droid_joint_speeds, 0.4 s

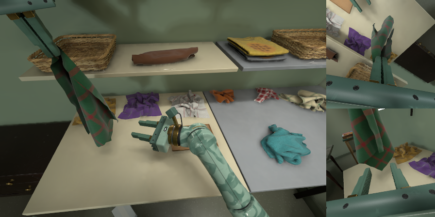R joints 19 5 -38 115 72 -64 -17, 387 120 1034, 23 95 -22, 97 -23 0, 43. L joints 156 53 -114 112 162 -121 127, 384 270 1304, 21 4 -98, -53 85 -7, 2. Torso joints 371. Base. Head 6 46. Camera 135 8 1409, 69 7 -72, 10 -99 0

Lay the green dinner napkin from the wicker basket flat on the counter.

[-0.19, -0.41, -0.08, -0.05, -0.79, 0.15, 0.21, 0.61, 0.00, 0.00, 0.00, 0.00, 0.00, 0.00, 0.00, 0.97, 0.000, 0.000, 0.000, 0.000, 0.00, 0.00]
